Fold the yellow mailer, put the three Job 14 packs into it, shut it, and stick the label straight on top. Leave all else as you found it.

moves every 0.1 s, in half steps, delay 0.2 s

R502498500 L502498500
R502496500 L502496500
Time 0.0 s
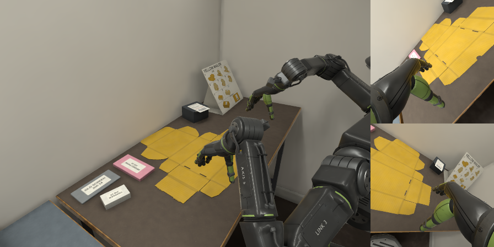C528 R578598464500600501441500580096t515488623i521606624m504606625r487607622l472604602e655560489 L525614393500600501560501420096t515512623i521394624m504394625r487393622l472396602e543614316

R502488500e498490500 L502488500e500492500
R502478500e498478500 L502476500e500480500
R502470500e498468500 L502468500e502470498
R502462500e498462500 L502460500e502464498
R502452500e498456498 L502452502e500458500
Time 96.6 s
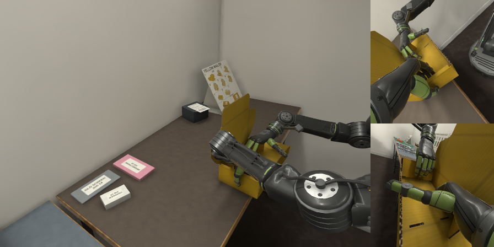C528 R573642441473588461411461474042t617516565i521566626m504580625r487581622l466558608e677619445 L549636406500600499429499430031t516474624i521428626m504428626r487430622l473431609e564580328

L500502500505500497500t504459481i500521493m501510496
Lt505463481i500516494m500509497r500501500l500502500
L509496508505500497500t505469484i500512496m500506499r500504500l500505500
L509496508505500495500i499514495m500505499r500505500l500506500
L509496506t505469483i499516494m500505499r500505500l500505500
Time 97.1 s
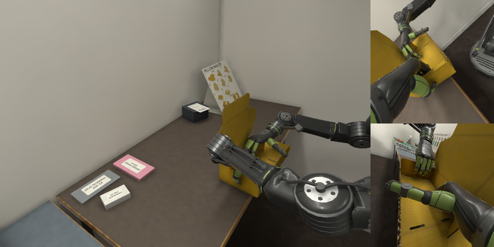C528 R573642442473588461412461474044t617514564i521566626m504580625r487581622l466558608e677619445 L547636405502600502430503429004t516460621i521442623m504441622r487435622l473434609e564581326

L509496506503502496500t505468482i499517494m500507498r500504500l500504500
L507498505505502495500t505467482r500504500l500503500
Li500517493
L507498505503500496500m501507497
L505498505505500497500
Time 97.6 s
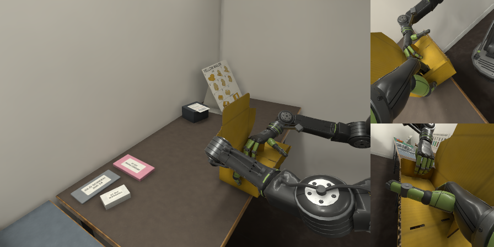C528 R573642442473588461412461474044t617514564i521566626m504580625r487581622l466558608e677619445 L547636405506600505430508429003t515460622i520442624m504442623r487442622l473440609e565581326

L505498505505500497500r501506498
L506498503503500496500
L506498503503500496500m500508496r501505498
L504498503505500497500r500503499
L504498503505500497500
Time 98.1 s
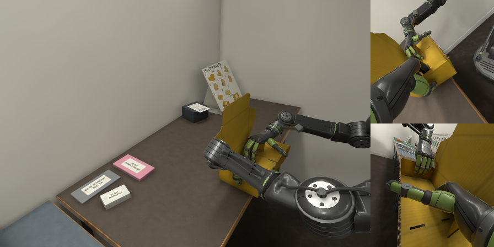C528 R573642442473588461412461474044t617514564i521566626m504580625r487581622l466558608e677619445 L547636405509599508431512429003t516460622i521442624m505442623r488443622l473440609e565582325

L504498503505500497500
L502498502503500494500
L502498500503500494500t505468482i499517493m500509495
L502498500505500497500
L502498500505500497500
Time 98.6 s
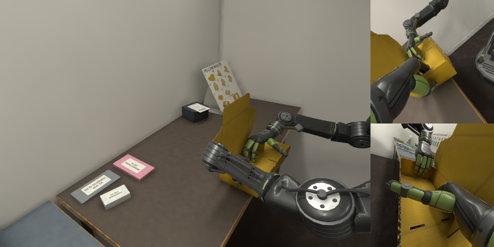C528 R573642442473588461412461474044t617514564i521566626m504580625r487581622l466558608e677619445 L547636405512599511431517430003t516459622i521441624m505442623r487442622l473440609e565583326

L502498500
L500498500503500496500
L500498500505500497500t505469483m500511494r501504498
L500498498505498497500l500502499
hold
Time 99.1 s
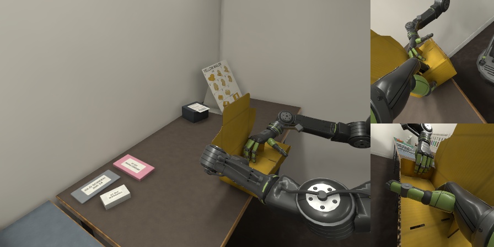C528 R573642442473588461412461474044t617514564i521566626m504580625r487581622l466558608e677619445 L547636404515598514431521430003t516459622i521441625m504441623r487442622l473440609e565584326

L500498500t504470483r501507497
L500498500500500500500
hold
L500498500500498502500
L502502502490498510500
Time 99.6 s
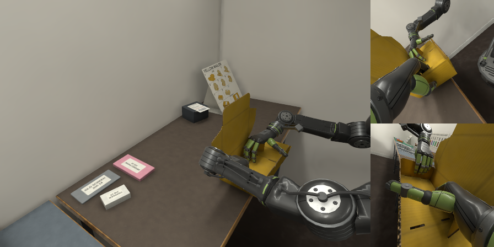C528 R573642442473588461412461474044t617514564i521566626m504580625r487581622l466558608e677619445 L547636404516598515431522431003t516459622i521441625m504441623r487442622l473441609e566584326

L504504503480500519500t505470484m501512493l500501500e492480501
L504508503477500524500
L504512503475498524500
L502516502473498524500
L502518500475500524500
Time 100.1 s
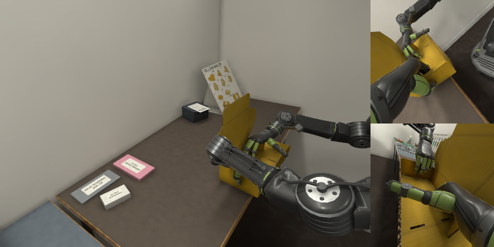C528 R573642442473588461412461474044t617514564i521566626m504580625r487581622l466558608e677619445 L547636405499600499430499429003t516460622i521442624m504442622r488443621l473441609e564579327

L500518498485500516500t504468482i499515494r500504498l500501500
L496516497
L497510495
L497502495498498502500
L497502495
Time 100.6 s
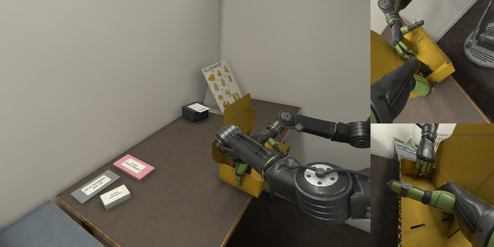C528 R573642442473588461412461474043t617515564i521566626m504580625r487581622l466558608e677619445 L547636405488599488431483430003t516461623i521442624m504443621r487445620l473442609e564576329

L497502495
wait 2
R500516498 Lt502482493i500507498m501505498r500501500
R498516500 L496498497t500501500i500501500m500501500r500501500
L496474497t500502500i500498500m500498500r500498500l500498500
L496448497t500504500i500496500m499496500r500496500l500495500
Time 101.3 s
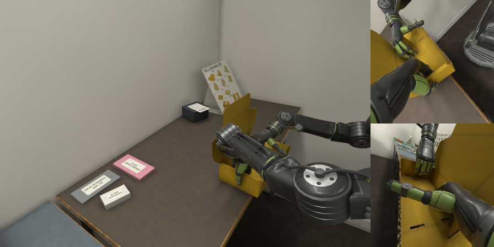C528 R573642442473588461412461474043t617515564i521566626m504580625r487581622l466558608e676619445 L547636405488598487431483430005t516462623i521442624m504443622r487444621l473442609e563576329

L496432497t500513500i500489500m500488501r500488500l499486500
L497436495500500498500t499526501i500475500m500476502r500474500l499478501e489466494
L484460487506504491500t499522501i499474499m501475501l500483501
L473484481513510486500t499514501i499477499m500484501r501486500l501490500
L467498478515512484500i499491499m500497501l500494499
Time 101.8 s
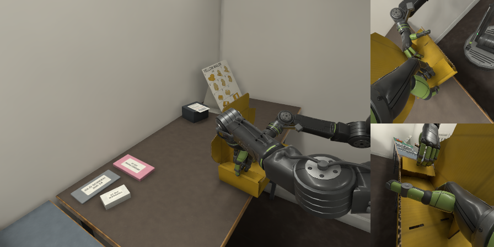C528 R573642442472588461412461474043t617515564i521566626m504580625r487581622l466558608e676619445 L546622404490599489430485430050t515484624i521418625m504420624r487421621l472422610e561570327

L471498479515512484500i500505501
L484506487508508489500i501510501m500504501l500497500
L495514495l500499500
R503518496 L500520500
L498526498i500502500
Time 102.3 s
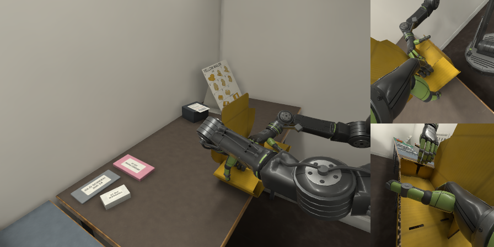C528 R573642442472588461412461474043t617515564i521566626m504580625r487581622l466558608e676619445 L541622401501600500423500436056t515488624i521417625m504418625r488417621l473416609e562572327

L497532495
L495540495
L495540493i500501501
hold
Li499501502
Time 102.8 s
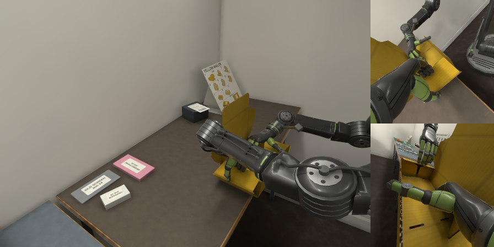C528 R573642442473588461412461474042t617516565i521566626m504580625r487581622l466558608e676618445 L541623401502600503423504436055t515488624i521418624m504419624r488417621l472416609e562573328

Lm500498502
hold
L495540495m500498502
hold
hold
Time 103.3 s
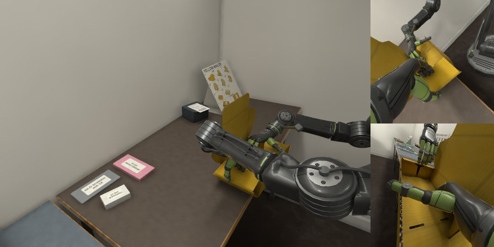C528 R573642442473588461412461474042t617516565i521566626m504580625r487581622l466558608e676618445 L541623401503600503423505436055t515488624i521418625m504419625r488417621l472416609e562573328

L496526497t500505500i499495501m500491502r500495500l500495500
L498512498493498507500i499494501m500490502
L497504491500494498500i499493500m500489501
L500500486508488487500i499494500m500490501l500499500
L504502487515486482500i500498499m500492500
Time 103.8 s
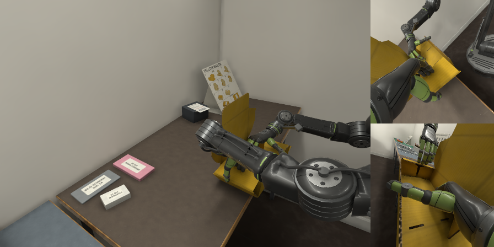C528 R573642442473588461412461474043t617515565i521566626m504580625r487581622l466558608e676619445 L540623400504600504425505435064t515493624i520413626m504414626r488413621l472411609e562573326

L504506489522486481500i501501499m500498499
L506510491524486480500m500504499e503530460
L505512493526484478500m500505499
L505512493526484478500
L505512493524486478500m500503500
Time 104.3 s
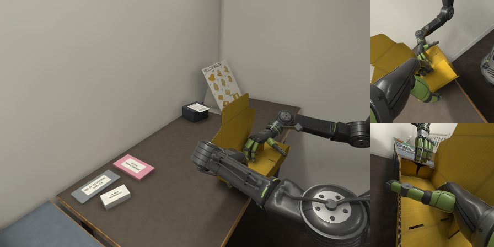C528 R573642442473588461412461474043t617515564i521566626m504580625r487581622l466558608e676619445 L542624398521594525438533429067t515493624i521413625m504410625r488412621l472410609e562582315

L507512495524486478500
L507510495524486480500m500501500
L505506497514492488500
hold
L502500502500500500500
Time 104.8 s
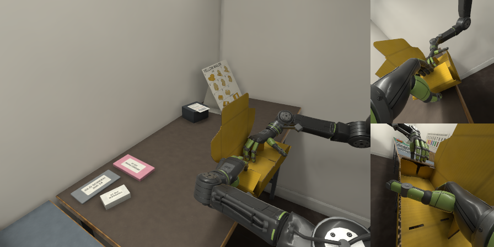C528 R573642442473588461412461474043t617515564i521566626m504580625r487581622l466558608e676619445 L544627397532582547454557432066t515493624i521413625m504413625r488412621l472410609e567591309

hold
Lt500495500i500507500m500506500r500506500l500504500
L500500500502500498500t500488500i500513500m500512500r500512500l500511500
L500500500505500497500m500512500r500512500l500511500
L500502500507500495500t500489500i500510500m500511500r500511500l500510500
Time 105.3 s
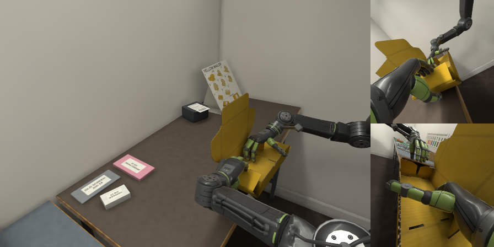C528 R573642442473588461412461474043t617515564i521566626m504580625r487581622l466558608e676619445 L544627398533582548454558432056t515489625i521419625m504418625r488418621l473416610e567592310

L502502500507500495500t500503500i500505500m500505500r500505500l500504500
L502502500507500495500t501495499m500501499r500505500l500505500
L502502500507500495500t502479495i500509498m500504498
L500502500507500495500t504459486i499520494m501511496r499500500l500501500
L502502502505500497500t504462485i499520493m501512497r500503500l500504500
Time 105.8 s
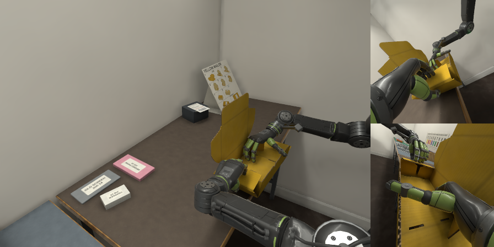C528 R573642442473588461412461474043t617515564i521566626m504580625r487581622l466558608e676619445 L544627398536577553457564437035t515478624i521429625m504427624r488429621l473426609e568593311

L506498511502500498500t502478492i499519494m500511498r500505500l500506500
L513496521t500494499i500513498m500508500r500508500l500508500
L516492527493498505500t499502502i500507500m500506500
L517494531484498511500t498507503i501502501m500502500
L517498529477500516500t498511503i500498500m500499500
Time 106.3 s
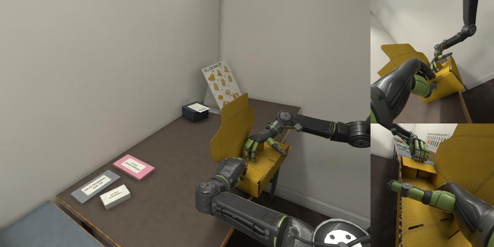C528 R573642443473588461412461474043t617515565i521566626m504580625r487581622l466558608e676619445 L546625401537575554458566437010t517462621i521438624m504435624r487436621l473434609e569594312

L516502527475500516500t498505502i500502500m500502501r500505500l500505500
L511506520475504518500e484470511
L509510516472508521500t500497500i500501501m500502501r501500500
L509516516470510521500t501496499r500501500
L510516514472508519500t501497499
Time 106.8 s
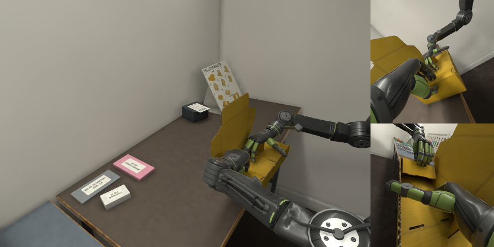C528 R573642442473588461412461474043t617515564i521566626m504580625r487581622l466558608e676619445 L549627406524591533447541426020t514473624i521440625m504438625r487440622l473439609e565587314

L506512509483506513500m500499500r499500500
L505506505t501496500
Lt500496500i500499500
hold
Lr501500500
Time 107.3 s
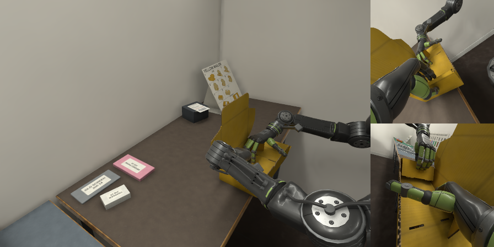C528 R573642442473588461412461474043t617515564i521566626m504580625r487581622l466558608e676619445 L549629407515597520441525424024t515476625i521438625m504437625r487439622l473439609e564583318

R500516498 Lt500496499
R498516500
R500518502506500501500
R504520503511500498500 L504504503498502500500
R504522503513500496500 L505514505488506508500
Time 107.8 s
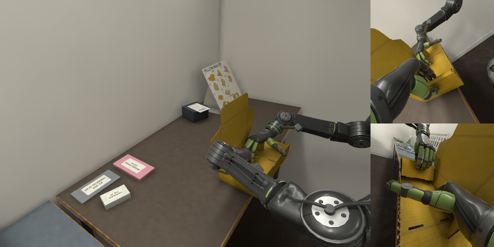C528 R573642443473589462411462474044t617514564i521566626m504580625r487581622l467558608e676618445 L549629407515597520441525424025t514477625i521437625m504436625r488438622l473439609e564583318

R504522503513500496500 L505526509479512517500r500499500
R504522501511500498500 L505530509476514522500
L505530507476514520500
Rr500500499 L503518505486508512500
L502506502495504505500
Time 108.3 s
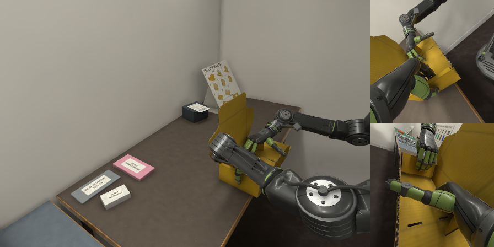C528 R573643444479592467409469472044t618514561i521566626m504580625r488581622l466558608e675617447 L550635408502600502432503427026t514477624i521437625m504436625r488438622l473439609e564580327

hold
hold
R501516496498500510500
R499514494494500513500m499501500
R501516496496502511500
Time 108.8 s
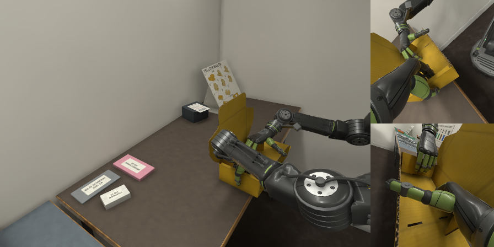C528 R573643443477591466410467472044t618514562i521566626m504580625r488581621l466558608e675618447 L550636408500600500430500428026t515477624i521436625m504436625r488438622l473439609e564579328

R504518499501504506500
R504520501503506505500m501500500
R504520503501506504500
hold
hold
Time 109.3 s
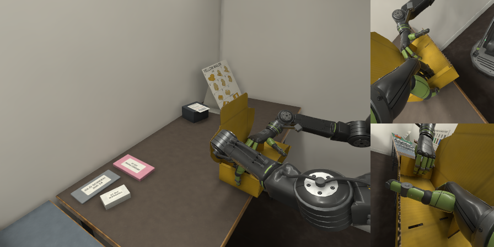C528 R573643443474589464410464476044t618514563i521566626m504581625r488581621l467558608e677618446 L550636408500600500430500428026t514477624i521436625m504436625r488438622l473439609e564579328

L500502500500500498500t501492499i500502499m500501499
L500502500503500496500t502478495i500509497m500505498r500502499
L500502498505500497500t504464487i500517494m500509497r500504499
L500500498505500497500t505460483i499519493m500509497
L504500503505500495500t505463483i499515494m500507497r500503499l500502500
